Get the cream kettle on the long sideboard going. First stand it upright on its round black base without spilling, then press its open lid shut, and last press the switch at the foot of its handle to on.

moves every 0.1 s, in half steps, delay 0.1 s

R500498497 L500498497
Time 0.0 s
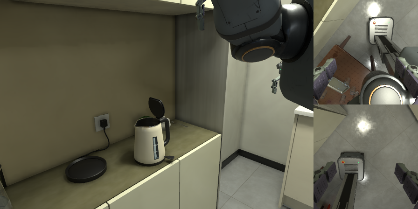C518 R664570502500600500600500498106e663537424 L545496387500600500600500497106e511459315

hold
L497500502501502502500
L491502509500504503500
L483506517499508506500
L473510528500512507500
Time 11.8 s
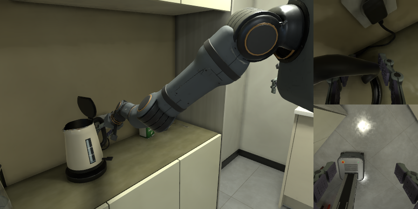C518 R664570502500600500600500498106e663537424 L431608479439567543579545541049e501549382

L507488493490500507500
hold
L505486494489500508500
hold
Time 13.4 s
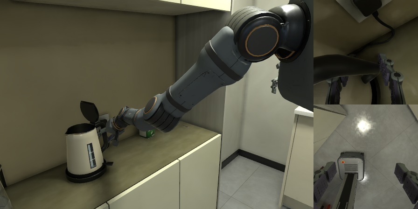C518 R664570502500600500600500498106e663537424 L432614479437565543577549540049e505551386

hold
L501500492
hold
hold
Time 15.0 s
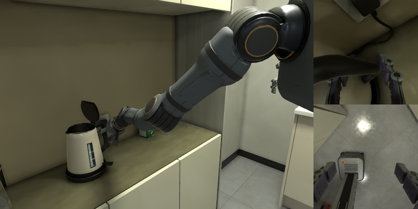C518 R664570502500600500600500498106e663537424 L432615480437565542577549540049e505551387

hold
hold
hold
L505486494
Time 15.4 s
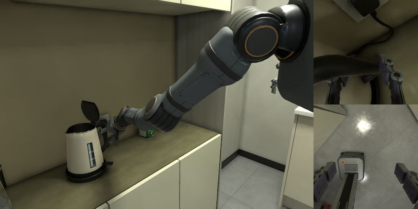C518 R664570502500600500600500498106e663537424 L432615480437566541577549540049e505551387

L504492495501500502513
hold
hold
hold
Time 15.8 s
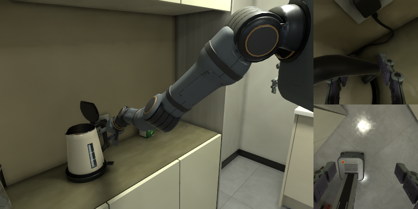C518 R664570502500600500600500498106e663537424 L432614480437565543578548541050e505551386

hold
hold
L508494490502500499500
L518482477503500498500
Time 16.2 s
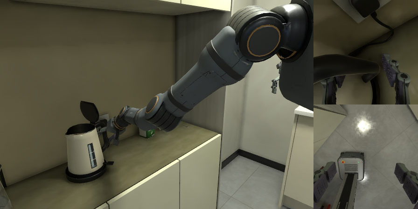C518 R664570502500600500600500498106e663537424 L433614480437565542577550540064e505551387

L535462463
L551444454
L561428455503496500496
L563420458504490499500
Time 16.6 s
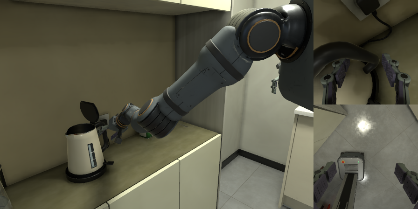C518 R664570502500600500600500498106e663537424 L438608474437565543577548541064e501551377

L554420469508482497487
L536426482511470492500
L520434493515462490488
L508440501516458489500
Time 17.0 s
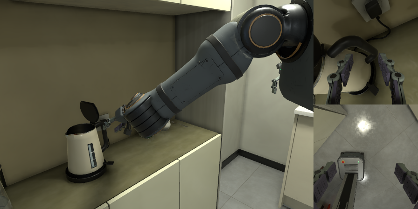C518 R664570502500600500600500498106e663537424 L445597470434564540574546549051e495545368

L505444504518456490488
L505444504519456489500
L504442502519456489488
L502442503518456490500
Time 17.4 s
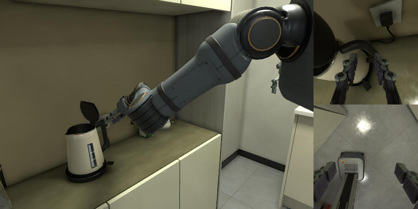C518 R664570502500600500600500498106e663537424 L446587471430565528561534572032e495546372

L498446504518456490490
L493450505518456490500
L483452504518456490493
L475454506518456490500
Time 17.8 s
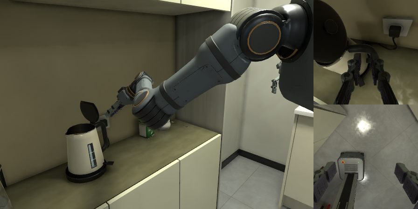C518 R664570502500600500600500498106e663537424 L446580472428567519545524586018e498546380

L467456506520456491496
L466456507520456491500
L466458507519456492500
L466458507518456490500
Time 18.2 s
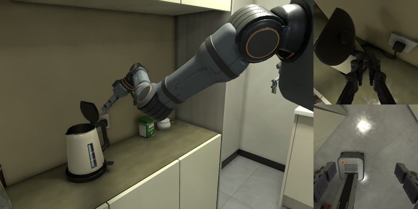C518 R664570502500600500600500498106e663537424 L440572474429571507520511597008e500544389

L469462505516460491492
L475468503514468492500
L486478500509478496500
L492486499
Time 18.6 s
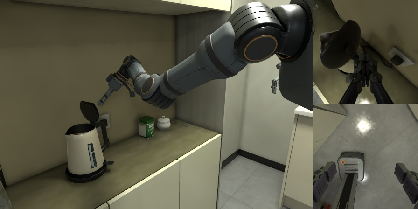C518 R664570502500600500600500498106e663537424 L434567475433574498499502600000e502539400

hold
hold
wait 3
L504496495
L505494494
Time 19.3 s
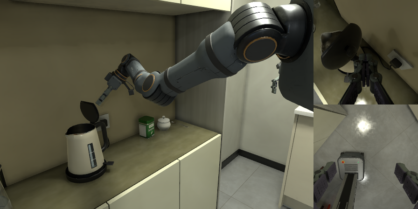C518 R664570502500600500600500498106e663537424 L434566475433574497495500600000e503537402

L505494494
hold
hold
hold
L493498483
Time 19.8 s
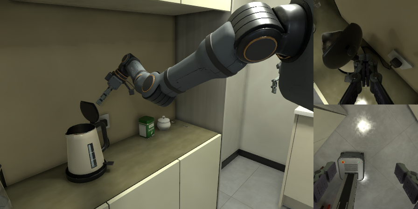C518 R664570502500600500600500498106e663537424 L434566475433574497495500600000e503537402

L484500470500498500500
L475500461
L474498460
L477496460
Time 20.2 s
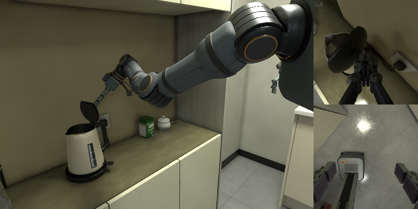C518 R664570502500600500600500498106e663537424 L432566472433574496495501600000e500537399

L480496461
L480496461
L477498460
L471504452
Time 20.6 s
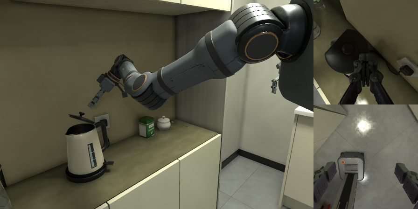C518 R664570502500600500600500498106e663537424 L427566465433574496495500600000e496536393

L467510445
L464514438
L464514438
L467518442
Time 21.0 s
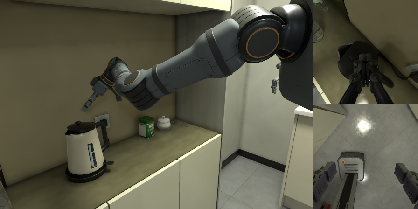C518 R664570502500600500600500498106e663537424 L421568457433574496495500600000e490533384

L471522452
L482528467
L491532480
L500530490
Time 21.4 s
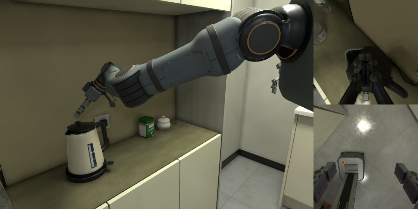C518 R664570502500600500600500498106e663537424 L416573450433574496495500600000e486529377

L503526493
L504520495
R502498496 L504518495
L502518496
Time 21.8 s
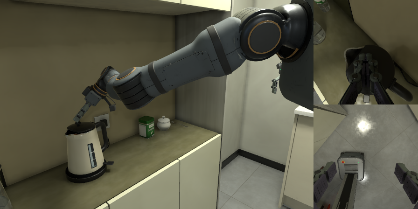C518 R664570502500600500600500498106e663537424 L416576450433574496495500600000e487530376

hold
hold
hold
L510488498
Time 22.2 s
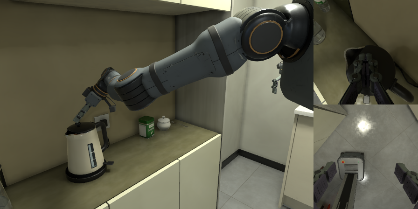C518 R665570502500600500600500498106e663537424 L416577449432573496495500600000e487531377

L521468502
L550460512
L579462518500498497500
L610482525501498494500
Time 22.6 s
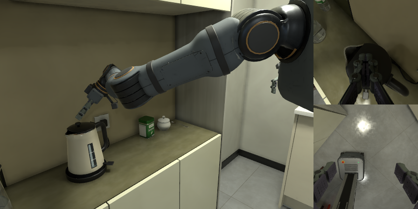C518 R664570502500600500600500498106e663537424 L420573451433574496495500600000e486529376

L625506529501500494500
L619540527500500493500
L601574515501500492500
L569606498500500490500
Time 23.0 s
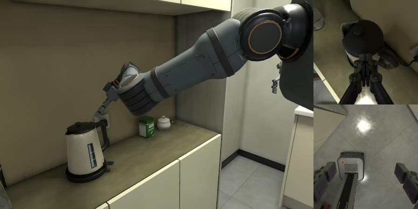C518 R665570502500600500600500498106e663537424 L437574455435576496495500600000e489535377

L541624481500500490500
L521634471500500490500
L511634468501500492500
L508630470501500492500
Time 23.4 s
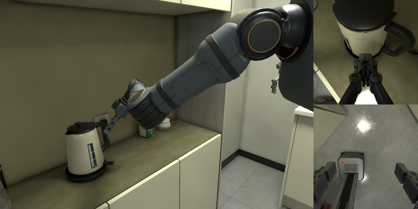C518 R664570502500600500600500498106e663537424 L445596454440580496494501600000e495544376

L506624474
L506612481501500494500
L506596488
L505574494
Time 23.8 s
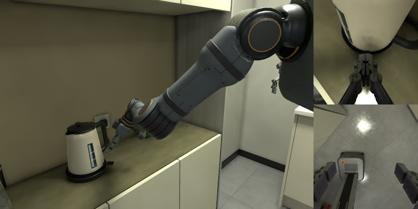C518 R664570502500600500600500498106e663537424 L446614451442582496494501600000e501551375

L504554495
L502538496
L502530496
L502524499
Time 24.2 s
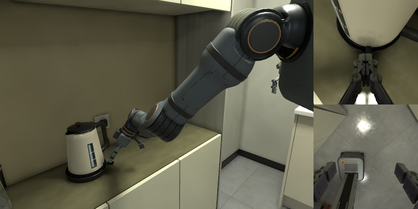C518 R664570502500600500600500498106e663537424 L446626450443582496494501600000e506555378

L502522499
L502518499
hold
hold
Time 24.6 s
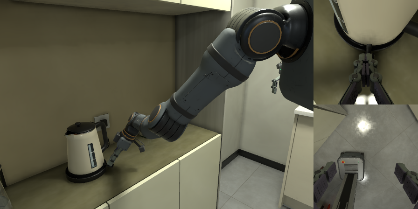C518 R664570502500600500600500498106e663537424 L446630450443582496494500600000e508556380

hold
hold
L504480499
L510458498500500500506
L520440498
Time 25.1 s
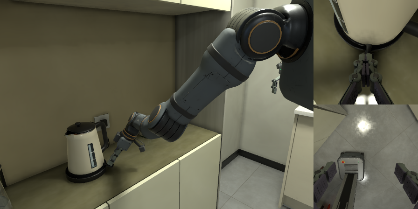C518 R664570502500600500600500498106e663537424 L446629450443582497494500600000e508556380

L534432496500500500510
L557430497
L577428498500500500537
L594432498
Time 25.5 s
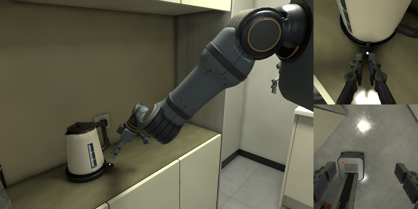C518 R664570502500600500600500498106e663537424 L452618450443582497495500600012e504554375

L603436497500498500540
L605442497500498500540
L603446497500498500540
L590454496500500500540
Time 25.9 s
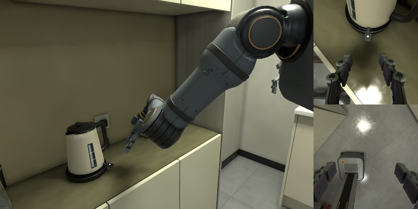C518 R664570502500600500600500498106e663537424 L468609450443582497495500600061e504555370

L573462496500500500538
L547476497
L525486497
hold
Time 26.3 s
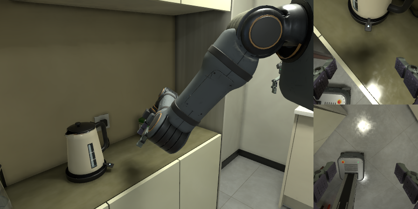C518 R664570502500600500600500498106e663537424 L479603450443582498495499600106e508558369

hold
hold
hold
hold
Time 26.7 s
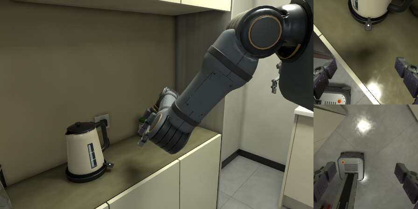C518 R664570502500600500600500498106e663537424 L480603450443582497495500600106e508559370

hold
hold
hold
hold
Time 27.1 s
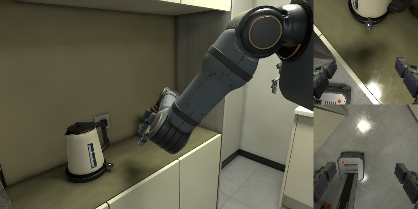C518 R664570502500600500600500498106e663537424 L480603450443582497495500600106e508559370

hold
hold
hold
hold
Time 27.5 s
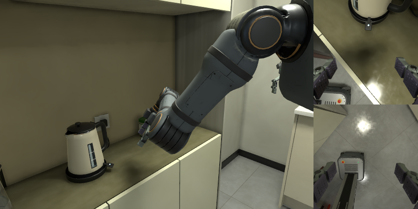C518 R664570502500600500600500498106e663537424 L480603450443582497495500600106e508559370

done
